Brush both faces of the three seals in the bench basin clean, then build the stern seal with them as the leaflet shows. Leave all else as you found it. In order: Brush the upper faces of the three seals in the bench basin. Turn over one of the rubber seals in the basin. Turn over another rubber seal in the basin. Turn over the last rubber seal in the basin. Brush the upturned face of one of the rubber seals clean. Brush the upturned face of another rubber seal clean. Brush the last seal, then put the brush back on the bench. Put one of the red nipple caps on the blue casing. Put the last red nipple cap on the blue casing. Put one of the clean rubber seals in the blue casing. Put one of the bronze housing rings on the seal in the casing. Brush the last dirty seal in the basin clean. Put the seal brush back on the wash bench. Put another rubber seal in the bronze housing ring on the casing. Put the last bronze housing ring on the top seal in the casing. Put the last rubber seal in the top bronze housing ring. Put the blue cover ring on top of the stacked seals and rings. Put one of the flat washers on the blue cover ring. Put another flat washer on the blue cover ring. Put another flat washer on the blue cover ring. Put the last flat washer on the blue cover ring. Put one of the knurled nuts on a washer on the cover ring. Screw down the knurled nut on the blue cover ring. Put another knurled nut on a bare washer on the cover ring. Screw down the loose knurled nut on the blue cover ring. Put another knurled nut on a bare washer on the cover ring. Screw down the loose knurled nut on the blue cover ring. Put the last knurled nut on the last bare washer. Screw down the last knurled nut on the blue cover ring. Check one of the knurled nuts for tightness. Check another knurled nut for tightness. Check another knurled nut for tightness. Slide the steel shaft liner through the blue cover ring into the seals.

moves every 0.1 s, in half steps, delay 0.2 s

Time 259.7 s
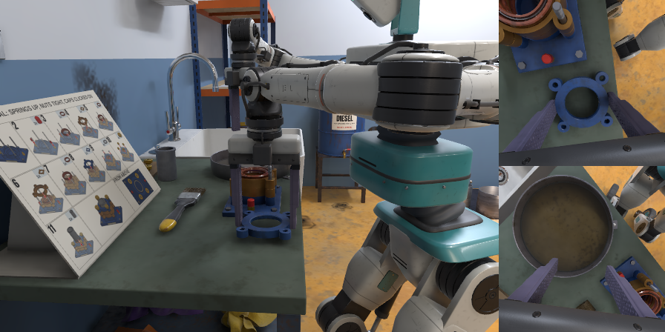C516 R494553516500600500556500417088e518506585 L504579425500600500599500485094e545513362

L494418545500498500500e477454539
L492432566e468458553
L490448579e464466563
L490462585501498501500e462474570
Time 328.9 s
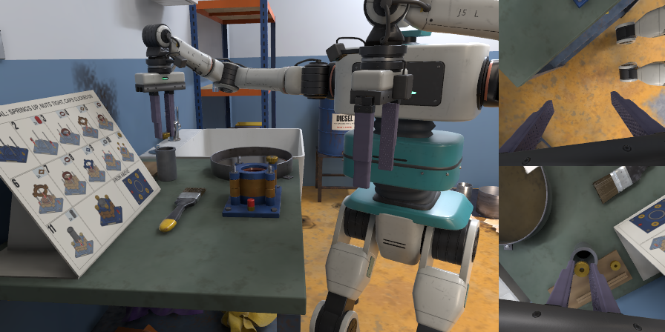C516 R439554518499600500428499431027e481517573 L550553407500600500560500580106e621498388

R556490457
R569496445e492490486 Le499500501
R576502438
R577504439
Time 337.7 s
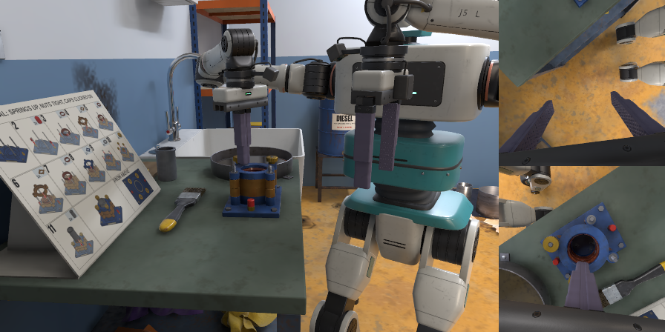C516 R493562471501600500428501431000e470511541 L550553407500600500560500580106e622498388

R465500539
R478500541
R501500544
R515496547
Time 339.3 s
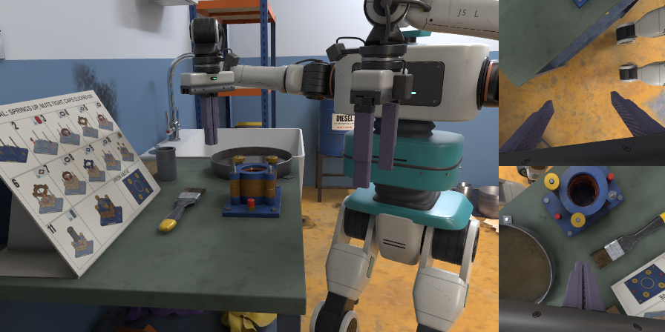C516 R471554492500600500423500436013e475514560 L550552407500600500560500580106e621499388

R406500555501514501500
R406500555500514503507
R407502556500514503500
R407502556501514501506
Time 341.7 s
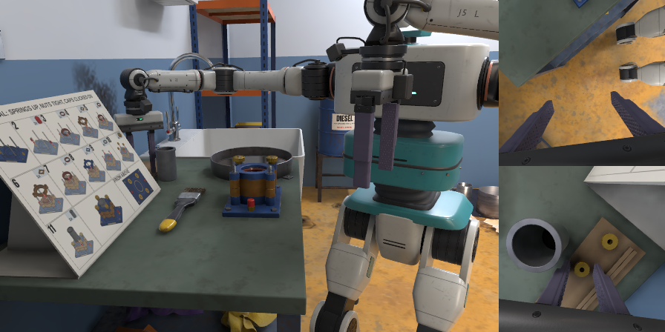C516 R419582523500600500408500460042e478519569 L550553407500600500560500580106e621499388

R500500500500500500460
R500500500500500500466
hold
hold
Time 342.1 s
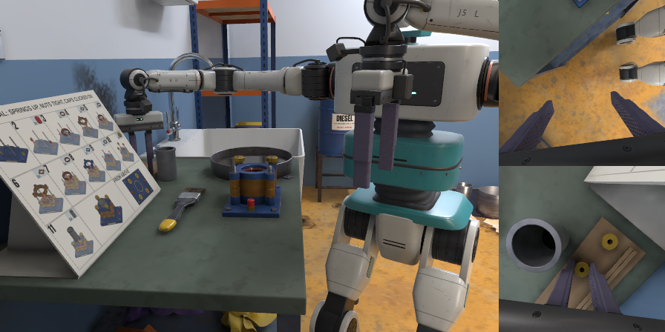C516 R419582523500600500408500460027e478520569 L550553407500600500560500580106e621499388

hold
hold
hold
hold
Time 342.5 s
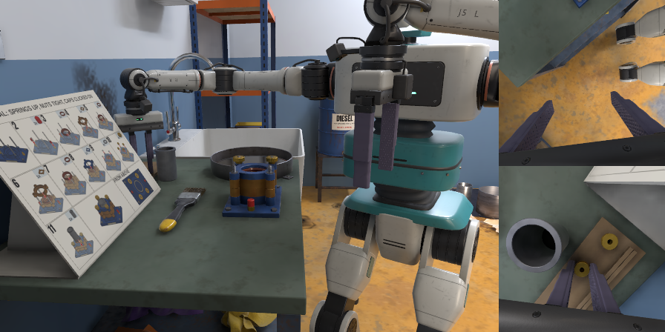C516 R419582523500600500408500460027e478520569 L550553407500600500560500580106e621499388

R500456500
R500412500
R504396499
R509404494
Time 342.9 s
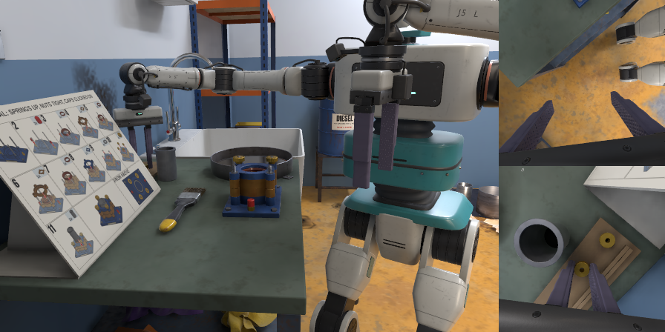C516 R419575523500600500409500460027e478519569 L550553407500600500560500580106e621499388

R532428475
R557452456
R572474445
R579488441
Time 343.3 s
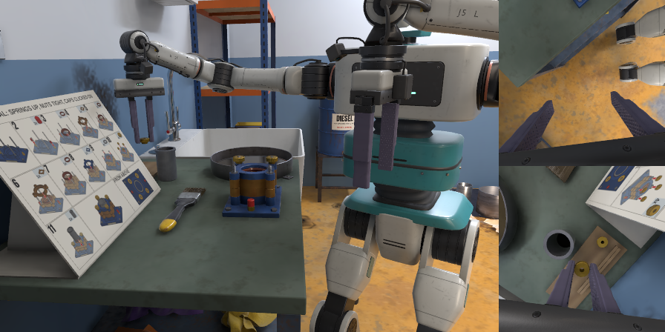C516 R424557519500600500408500460027e477517566 L550553407500600500560500580106e621498388

R582494438
R582494438
R583496436
R585498438e492492477
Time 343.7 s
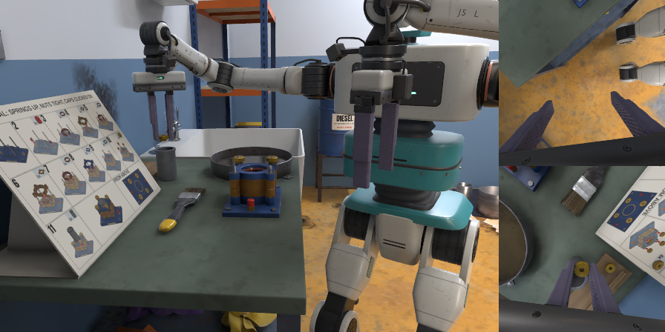C516 R441554506499600500408499460027e477517565 L550553407500600500560500580106e621498388

R583500439e491490476
R582500438
R583504436
R582506438
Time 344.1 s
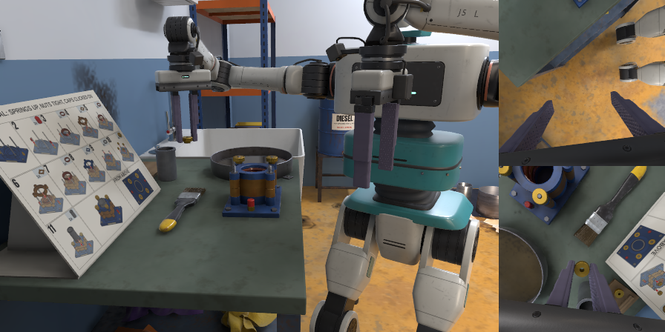C516 R459553493499600500408499460027e475515561 L550553407500600500560500580106e621498388

R582504438
R582504438
R582504438
R580504439e493482429
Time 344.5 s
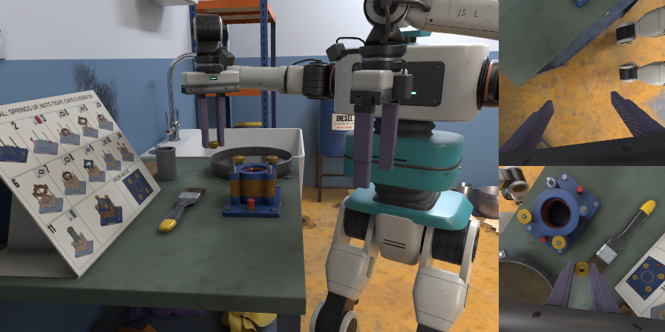C516 R478554479499600500408500460027e471514550 L550553407500600500560500580106e621499388

R580504439e498468429
R580504439e501474426
R582504441e506482419
R575504445e510486421
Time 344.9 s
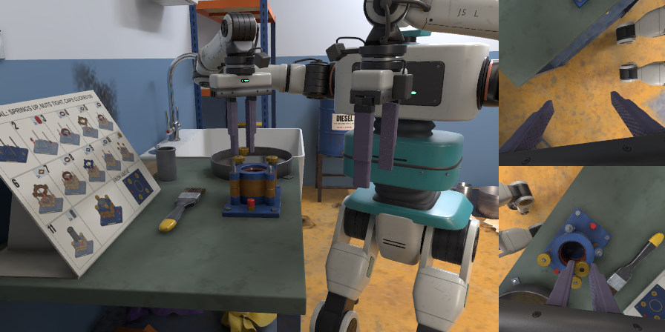C516 R495555465499600501408500460027e469510534 L550553407500600500560500580106e621498388

R546506464
R514508489
R500506500
hold
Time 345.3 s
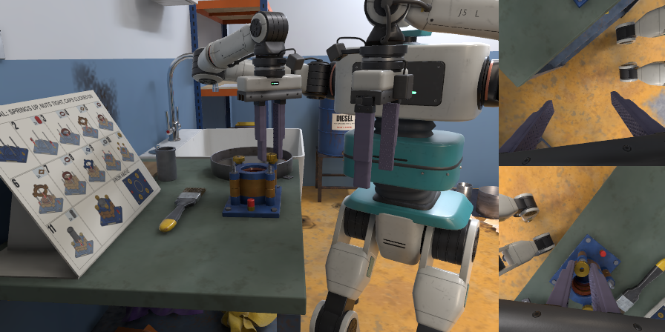C516 R508556455500600500409500460027e471507518 L550553407500600500560500580106e621498388

hold
hold
R497502500
R497506500
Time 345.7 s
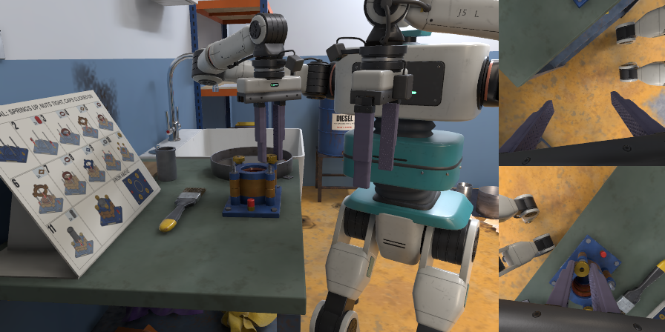C516 R508556455500600500408500460027e471508518 L550553407500600500560500580106e621498388

R500508500
R500510500
R500510500
R501510501
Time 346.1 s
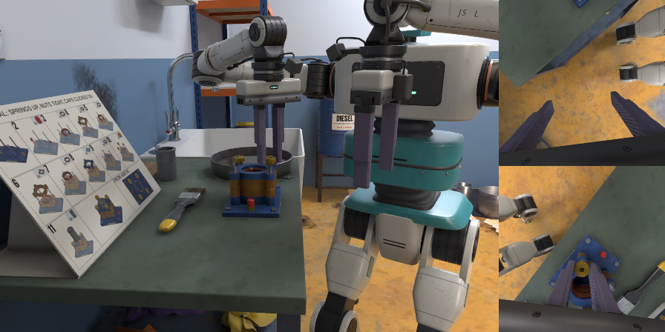C516 R508558455500600500408500460027e471508518 L550553407500600500560500580106e621498388

R500510500
R500512500
R500510500
R500506500
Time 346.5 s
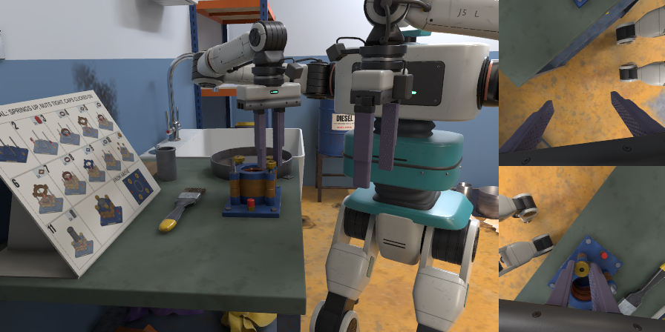C516 R508560455500600500408500460027e471509519 L550553407500600500560500580106e621498388

hold
hold
R500502500500500500510
R500502500500500500507
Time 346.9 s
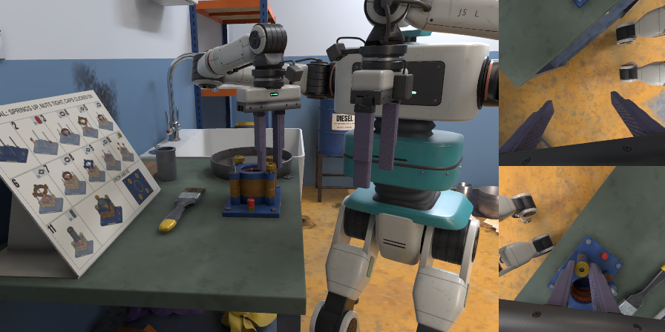C516 R508561455500600500408500460027e471510519 L550553407500600500560500580106e621498388

hold
hold
hold
hold
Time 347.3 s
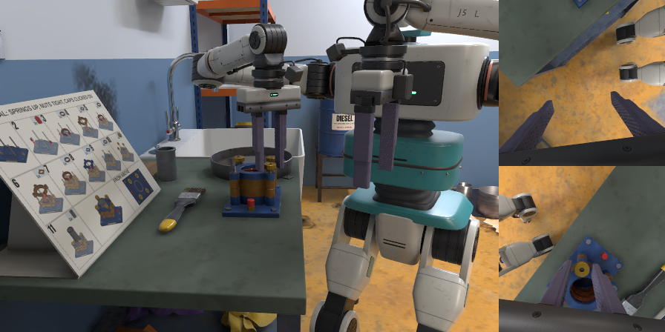C516 R508561455500600500408500460037e471510519 L550553407500600500560500580106e621498388

R501502496
R506504486
R512504475
R516500465
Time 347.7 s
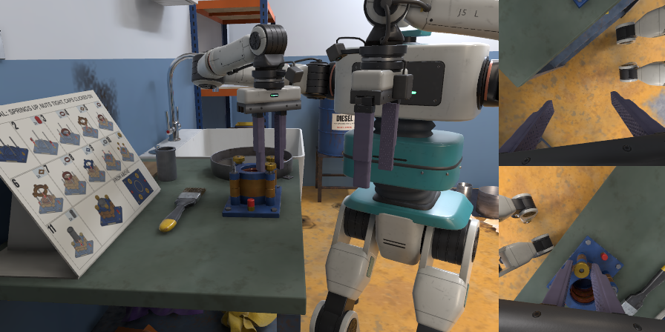C516 R508562455500600500408500460034e471510518 L550553407500600500560500580106e621498388

R513500471
R506500486
hold
hold
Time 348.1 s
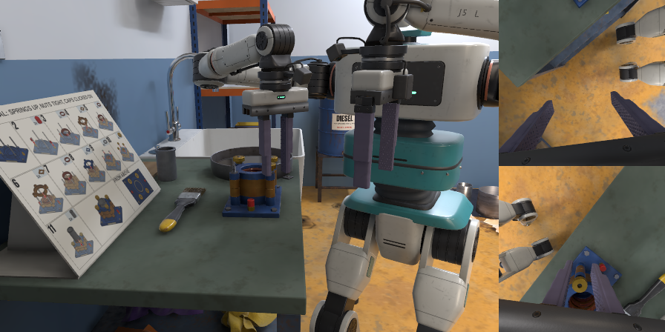C516 R511562449500600500408500460034e472510511 L550553407500600500560500580106e621498388

R500500500500500500466
hold
hold
hold
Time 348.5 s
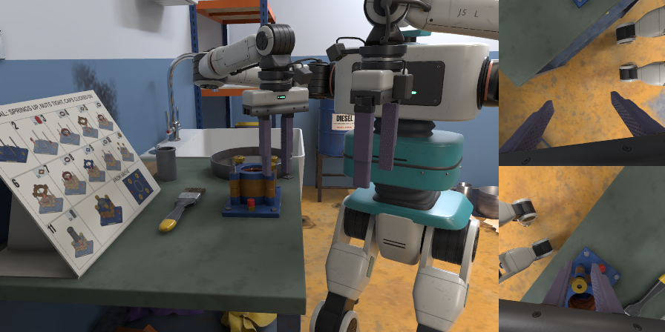C516 R511562448500600500408500460030e472510511 L550553407500600500560500580106e621498388

hold
hold
hold
R497500503
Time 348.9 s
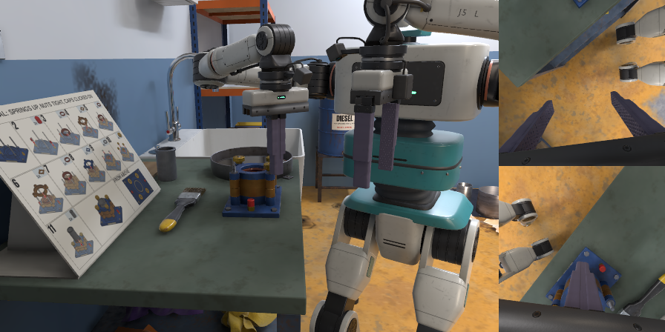C516 R511562449500600500408500460000e472510511 L550553407500600500560500580106e621498388

R487500504
R469500502
R462500509
R466500525
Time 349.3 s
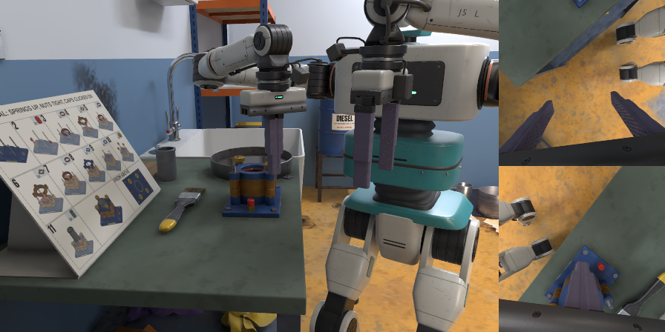C516 R509562449500600500409500460000e472510512 L550553407500600500560500580106e621498388

R475500543
R484500549
R501500544
R523500536
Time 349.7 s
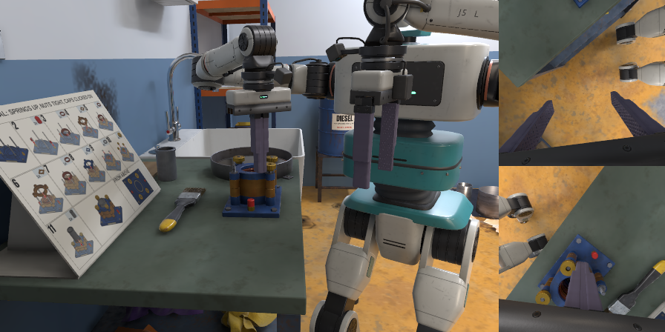C516 R502562454500600499408499460000e470511519 L550553407500600500560500580106e621498388

R541498525
R548498515
R545498498e503488480
R536500477
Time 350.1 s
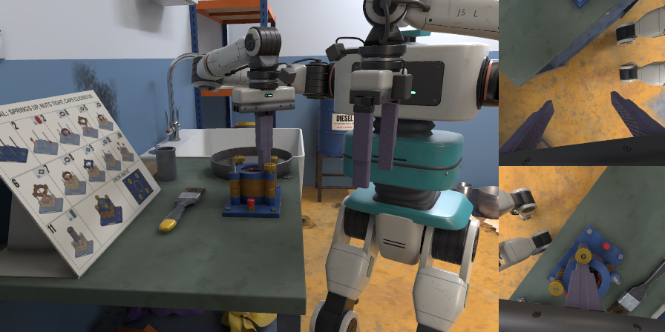C516 R507562461499600500408499460000e470511525 L550553407500600500560500580106e621498388

R525500457
R516498448
R501500455
R478500463
